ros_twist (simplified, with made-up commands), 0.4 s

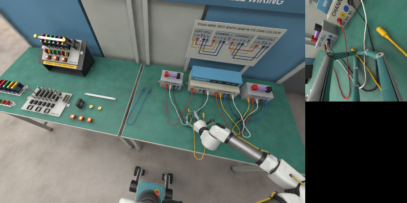R 655 -187 12, 76 28 -59, -55 -21 -81, 6, tips 0 -9 199, 9 4 199, -9 3 199. Base. Camera 233 4 887, 47 10 -88, 20 -98 -1

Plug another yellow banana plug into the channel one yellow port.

twist: {linear: {x: -0.001, y: -0.001, z: 0.012}, angular: {x: 0.00, y: 0.00, z: 0.00}}
gripper: {position: 0.000}
thumb: {thumb_x: 0.000, thumb_y: 0.000, thumb_z: 0.000}
index: {index_x: 0.000, index_y: 0.000, index_z: 0.000}
middle: {middle_x: 0.000, middle_y: 0.000, middle_z: 0.000}
cmd_vel: {linear: {x: 0.000, y: 0.000}, angular: {z: 0.000}}
